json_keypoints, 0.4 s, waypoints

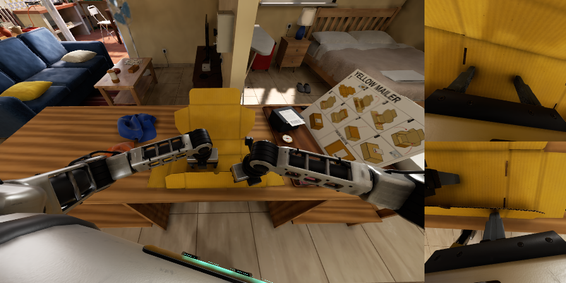R 370 -33 860, 19 10 -98, 49 -87 0, 0. L 410 129 816, 17 4 -98, 25 -97 0, 85. Base. Head 14 50. Camera 113 18 1348, 63 15 -76, 24 -97 0
{"right": {"points": [347.7, -45.8, 977.4, 365.0, -24.8, 860.1, 374.8, -42.2, 860.1]}, "left": {"points": [389.5, 123.2, 934.3, 423.5, 77.8, 816.2, 397.1, 179.2, 816.2]}, "base": [0.0, 0.0, 0.000], "head": [0.242, 0.871]}

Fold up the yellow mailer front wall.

{"right": {"points": [287.3, -61.6, 971.7, 304.6, -40.8, 854.4, 314.4, -58.3, 854.5]}, "left": {"points": [388.3, 124.3, 921.6, 420.9, 78.4, 803.3, 395.5, 180.3, 803.4]}, "base": [-0.1, 0.0, 0.000], "head": [0.240, 0.869]}
